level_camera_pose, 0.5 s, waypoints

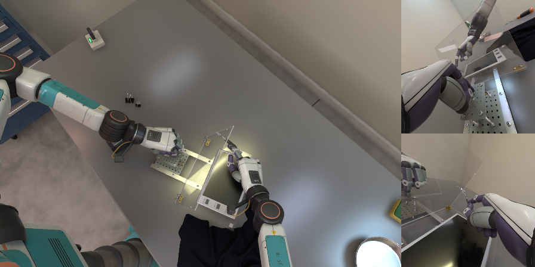R 35 829 208, -44 82 37, 14 -35 93, 0, tips 33 78 94, 30 110 115, 5 29 74, -8 26 68, -19 29 65. L -144 816 245, 32 94 -12, -94 33 9, 0, tips 21 -44 80, 19 -42 116, 6 -36 87, -9 -31 78, -20 -32 71. Camera 886, -7 93 36, 100 8 0
R509707302456582537514465593000t500500500i500500500m500500500r500500500l500500500 L464704311532594488406533509000t500500500i500500500m500500500r500500500l500500500

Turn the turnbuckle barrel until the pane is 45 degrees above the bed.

R509710309457582537513465593000t501500500i499500500l501500500 L463706312532594488406533507000t500498500i499501499m501500500l500500501
